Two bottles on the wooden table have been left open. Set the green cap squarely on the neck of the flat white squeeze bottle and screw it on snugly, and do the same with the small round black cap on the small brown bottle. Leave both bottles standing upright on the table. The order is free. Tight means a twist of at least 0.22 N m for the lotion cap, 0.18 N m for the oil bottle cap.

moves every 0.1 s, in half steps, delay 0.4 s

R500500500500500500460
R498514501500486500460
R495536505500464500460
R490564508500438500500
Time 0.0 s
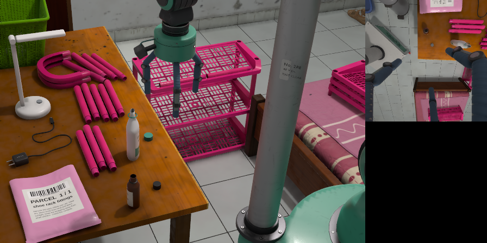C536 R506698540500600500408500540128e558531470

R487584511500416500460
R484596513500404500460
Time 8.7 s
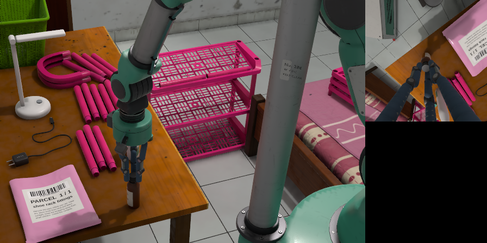C536 R481753529500600500405500470022e526568486

R507524496500602500500
R507526496500600498500
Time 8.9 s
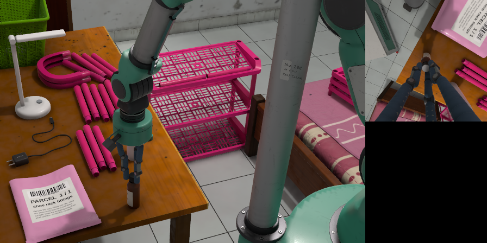C536 R481753529499600500400499509022e526568486

R507528496500586498500
R508532494500570498500
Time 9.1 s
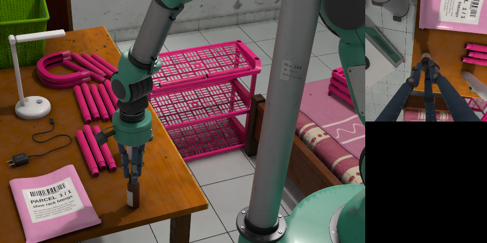C536 R481753529500600500411500546022e526568486

R508534494500556500500
R510538492500546498500
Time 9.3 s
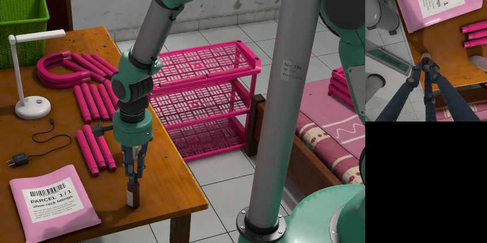C536 R481753529499600500435500576022e526568486

R510542492500538498500
R510544492498532500500
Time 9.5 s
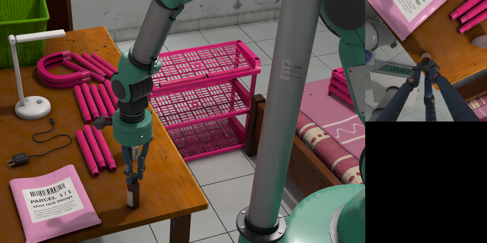C536 R481754529499600500460500592022e526568486

R511546490499526498500
R511548490499522498500
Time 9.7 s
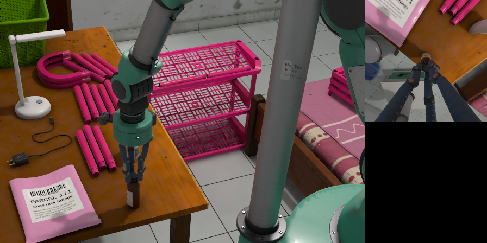C536 R481754529499600500479500598022e526568486

hold
R511548490499506498500
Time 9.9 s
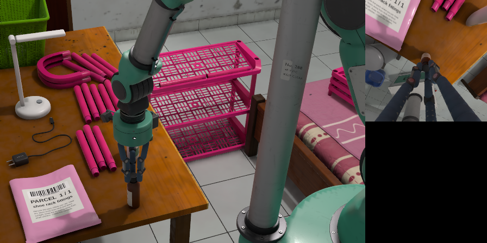C536 R481754529499600500491499600022e526568486

hold
hold
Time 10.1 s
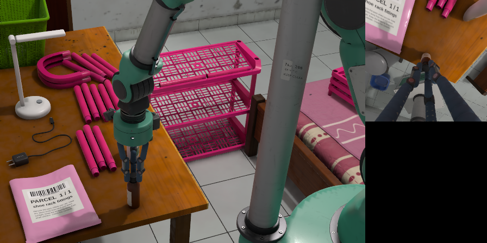C536 R481754529499600501499499600022e526568486

R508532494
R505518497
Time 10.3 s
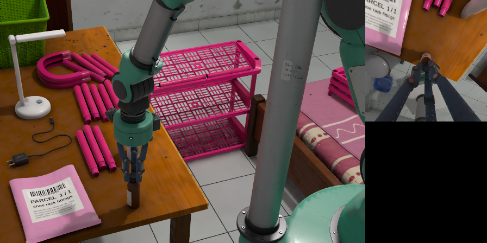C536 R481754529499600500502500600022e526568486

R502508499
R502500500500500498533
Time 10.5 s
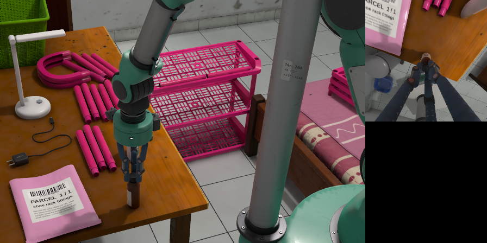C536 R481754529499600500503500600022e526568486

hold
R500498500
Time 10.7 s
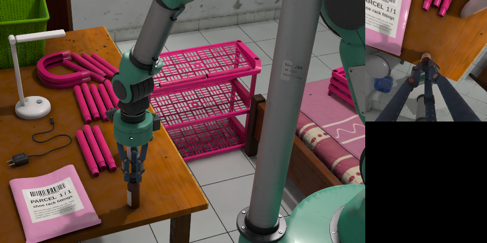C536 R481754529499600500503500600022e526568486

hold
hold
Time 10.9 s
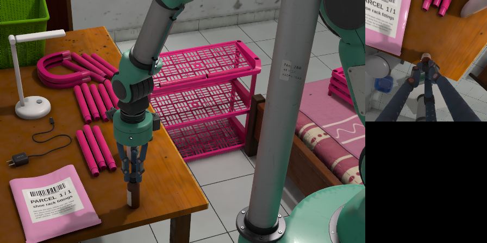C536 R481754529499600500504500600022e526568486

hold
hold
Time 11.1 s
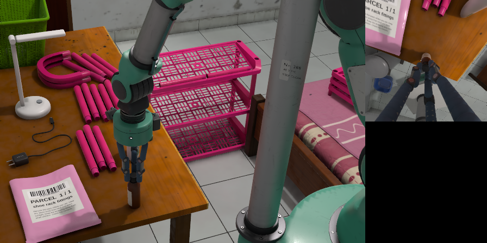C536 R481754529500600500503500600022e526568486

hold
R500476500500478500500
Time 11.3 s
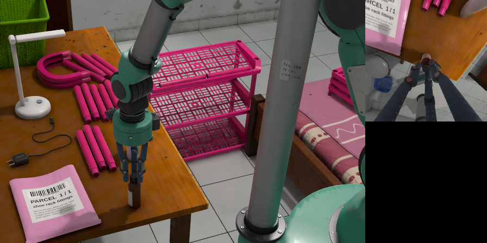C536 R481753529500600500503500600050e526568485

R500450506500454500500
R502430525500430500500
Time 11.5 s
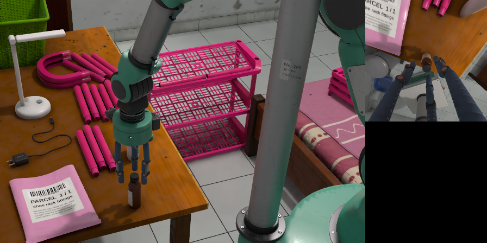C536 R481753529500600500503500600055e526568485

R504428549498414500500
R506442574498408500500
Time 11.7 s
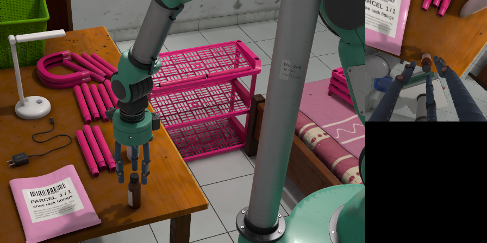C536 R481753529500600500501500600055e526567485

R507464586500408500500
R507480595500410498500
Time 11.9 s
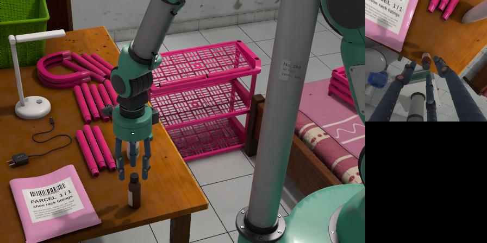C536 R481746530500600501479499598055e529562484

R507482595500410498500
R507482595500410500500
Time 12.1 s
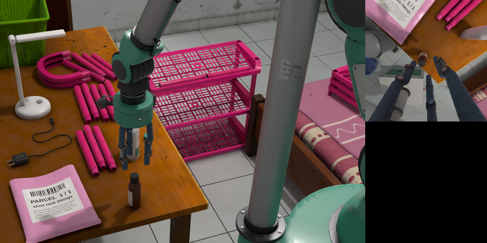C536 R481738537499600500447500585055e533559486

R508484597502410500500
R508482597502408500500
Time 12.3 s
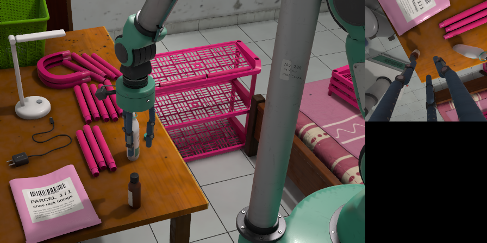C536 R482735547500600500421500562055e534560490

R507482595502408500500
R507482595502410500500
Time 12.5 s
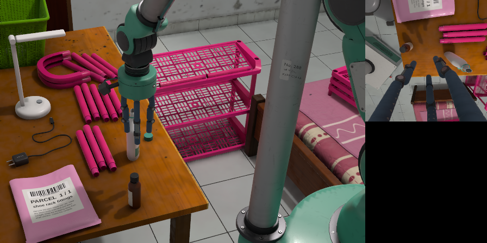C536 R483733558500600499405500532055e536563495

R507482595502410500500
R507488595500410500500
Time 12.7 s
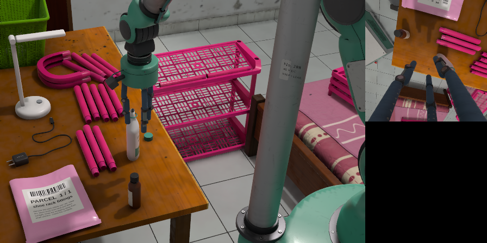C536 R484731568500600500400500497055e537565500

R507496595500410500500
R507518584502408500500
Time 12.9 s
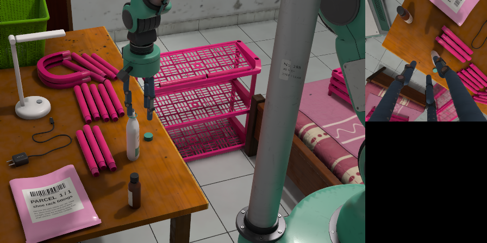C536 R484729579500600500407500463055e538568504

R506556559502406500500
R502586533502422500500
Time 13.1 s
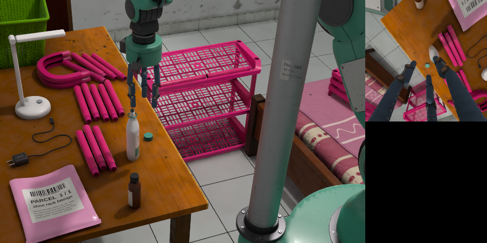C536 R485727589500600500425500434055e539573509

R501602513502450500500
R500602502504476501500
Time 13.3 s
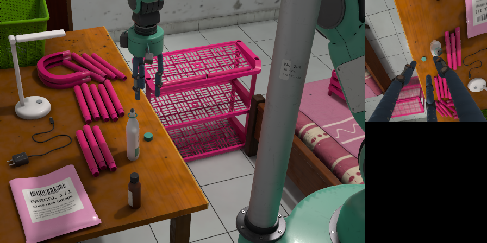C536 R486728600500600499452499412055e539579514

R499596498
R499586498
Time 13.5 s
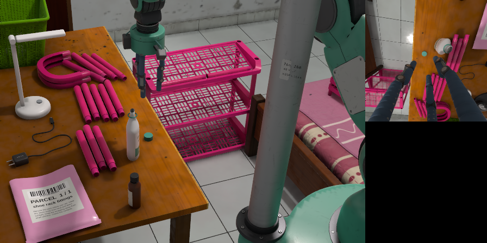C536 R487735605500600499485499401055e538588519

R501566496
R501542496
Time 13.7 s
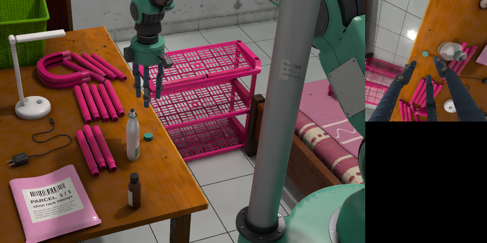C536 R487746606500600499500499400055e537596521

hold
R498502500
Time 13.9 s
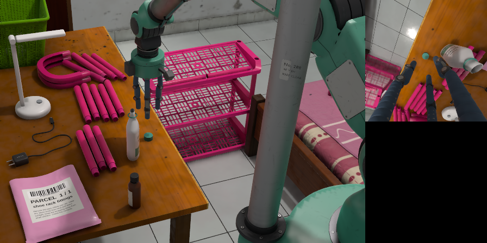C536 R487757606500600499502499400055e536603523

hold
hold
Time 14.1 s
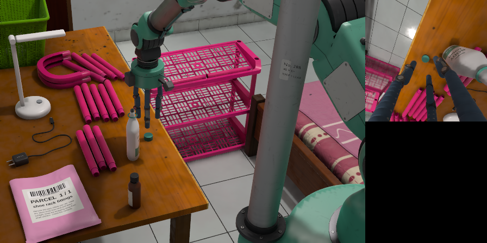C536 R487763606500600500501500400055e536606523

R503520503
R503538503500500500489
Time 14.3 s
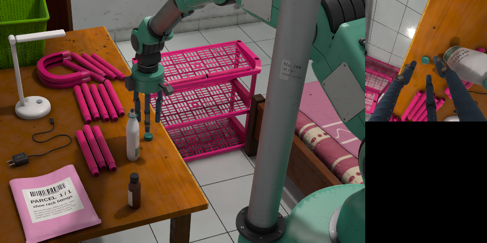C536 R487764606500600500501500400055e535606523

R504552501
R502548500
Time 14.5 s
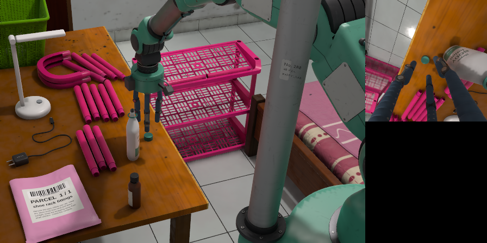C536 R486764606500600500501500400055e535606523

R500540502
R500532500
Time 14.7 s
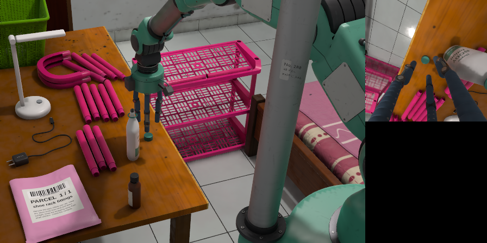C536 R487767607500600500501500400055e535610524

R500516500
R500504500
